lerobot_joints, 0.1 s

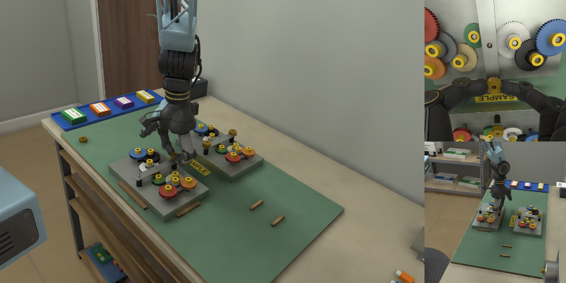R joints 9 43 15 120 -29 20 -42, 608 35 76, 1 1 -100, 31 95 1, 17, tips 0 -23 157, 30 126 156, 0 17 159, -30 124 157. Torso joints 555. Camera 47 -420 596, 72 44 -54, 57 -82 10
{"j1.pos": 8.8, "j2.pos": 42.8, "j3.pos": 14.5, "j4.pos": 120.4, "j5.pos": -29.4, "j6.pos": 19.7, "j7.pos": -42.1, "grip.pos": 11, "thumb_x.pos": 0.0, "thumb_y.pos": -22.9, "thumb_z.pos": 156.7, "index_x.pos": 30.3, "index_y.pos": 126.1, "index_z.pos": 155.6, "middle_x.pos": 0.0, "middle_y.pos": 17.2, "middle_z.pos": 159.1, "ring_x.pos": -30.3, "ring_y.pos": 124.0, "ring_z.pos": 157.0, "t1.pos": 555.3}

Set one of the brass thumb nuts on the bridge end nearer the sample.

{"j1.pos": 8.5, "j2.pos": 43.3, "j3.pos": 14.2, "j4.pos": 120.3, "j5.pos": -29.6, "j6.pos": 19.3, "j7.pos": -42.0, "grip.pos": 1, "thumb_x.pos": 0.0, "thumb_y.pos": -18.5, "thumb_z.pos": 155.1, "index_x.pos": 30.3, "index_y.pos": 127.4, "index_z.pos": 154.4, "middle_x.pos": 0.0, "middle_y.pos": 8.5, "middle_z.pos": 154.8, "ring_x.pos": -30.3, "ring_y.pos": 123.9, "ring_z.pos": 157.1, "t1.pos": 555.3}
